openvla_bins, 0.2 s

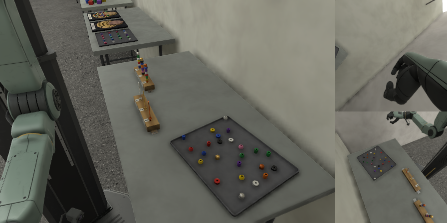R 25 261 345, 75 62 23, 66 -65 -38, 13, tips 23 33 129, 23 79 130, 8 52 89, -14 48 80. Base. Camera 594, -3 -79 -61

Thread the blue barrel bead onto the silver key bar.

130 124 132 131 127 133 30 128 128 128 128 128 128 128 128 128 128 128 128 128 128 128
